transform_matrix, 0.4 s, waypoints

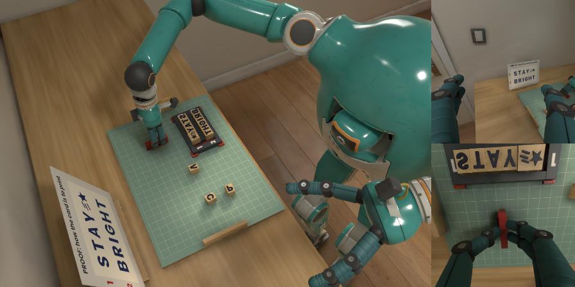R 459 -422 44, 1 0 -100, 26 97 0, 7, tips 0 -12 145, 12 12 146, -12 12 146. L 519 135 382, 77 -54 -35, -58 -82 0, 126, tips 0 75 145, 12 -74 147, -12 -74 147. Base. Camera 759 251 904, -38 -49 -78, -75 66 -5
right matrix: -0.966 0.259 0.006 0.459 0.259 0.966 0.001 -0.422 -0.006 0.003 -1.000 0.044; gripper: 0.007; thumb: 0.000 -0.012 0.145; index: 0.012 0.012 0.146; middle: -0.012 0.012 0.146
left matrix: 0.283 -0.576 0.767 0.519 -0.199 -0.817 -0.541 0.135 0.938 0.000 -0.346 0.382; gripper: 0.126; thumb: 0.000 0.075 0.145; index: 0.012 -0.074 0.147; middle: -0.012 -0.074 0.147
base: 0.000 0.000 0.000

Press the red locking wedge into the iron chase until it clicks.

right matrix: -0.966 0.259 -0.002 0.452 0.259 0.966 -0.002 -0.416 0.002 -0.002 -1.000 0.066; gripper: 0.000; thumb: 0.000 0.005 0.137; index: 0.012 -0.002 0.140; middle: -0.012 -0.001 0.141
